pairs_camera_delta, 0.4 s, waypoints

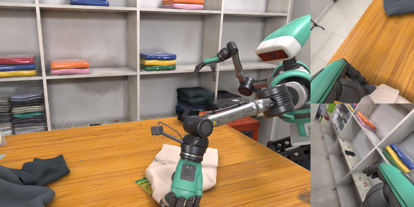R 293 -160 1624, -20 91 35, -89 -32 32, 96, tips 15 -12 123, 21 106 124, 4 106 125, -13 107 122, -28 104 102. L 51 271 730, -12 82 56, 19 -54 82, 0, tips 15 -37 125, 21 -52 126, 5 -50 126, -13 -48 122, -27 -49 109. Camera 484, 1 -96 -27

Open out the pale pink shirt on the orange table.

R: position x=+1 y=+0 z=+0 rotation rx=+0.2 ry=-0.1 rz=+0.7 | L: position x=+0 y=-1 z=+0 rotation rx=+0.3 ry=+0.1 rz=-0.5 grip=+39 thumb thumb_x=+0 thumb_y=+18 thumb_z=+0 index index_x=-1 index_y=-23 index_z=+0 middle middle_x=-1 middle_y=-23 middle_z=-2 ring ring_x=+0 ring_y=-25 ring_z=+0 little little_x=-1 little_y=-24 little_z=+0
